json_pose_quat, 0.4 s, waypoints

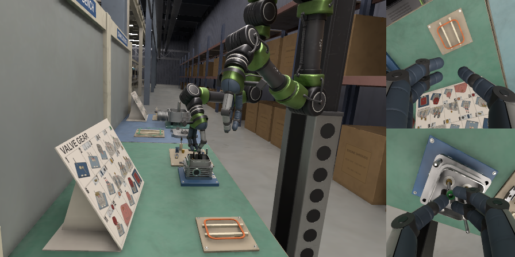R 379 -16 143, 0 -1 -100, 51 -86 1, 3, tips 0 -11 145, 12 12 147, -12 7 146. L 358 382 320, 0 0 -100, 50 87 0, 20, tips 0 19 145, 12 -18 146, -12 -18 147. Base. Camera 547 1033 437, -14 -97 -19, -99 13 6
{"right": {"position": [0.379, -0.016, 0.143], "rotation": [0.006, 0.965, 0.263, 0.000], "gripper": 0.003, "thumb": [0.000, -0.011, 0.145], "index": [0.012, 0.012, 0.147], "middle": [-0.012, 0.007, 0.146]}, "left": {"position": [0.358, 0.382, 0.320], "rotation": [0.000, 0.259, 0.966, 0.002], "gripper": 0.020, "thumb": [0.000, 0.019, 0.145], "index": [0.012, -0.018, 0.146], "middle": [-0.012, -0.018, 0.147]}, "base": [0.000, 0.000, 0.000]}

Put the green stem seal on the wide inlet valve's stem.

{"right": {"position": [0.380, -0.015, 0.138], "rotation": [0.002, 0.965, 0.263, 0.002], "gripper": 0.000, "thumb": [0.000, -0.008, 0.144], "index": [0.012, 0.008, 0.145]}, "left": {"position": [0.359, 0.381, 0.320], "thumb": [0.000, 0.019, 0.146]}}
